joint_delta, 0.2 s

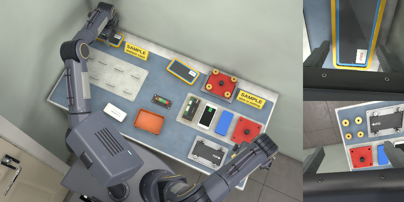R joints 50 -10 25 108 -15 72 -22, 301 -386 258, 0 0 -100, 0 100 0, 110. L joints 26 58 8 50 -28 67 -98, 601 441 27, 0 0 -100, 100 8 0, 87. Torso joints 498. Base. Camera -88 -221 1603, 29 19 -94, 50 -87 -2

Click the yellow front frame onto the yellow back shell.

L512504502476503515480500 B500500500
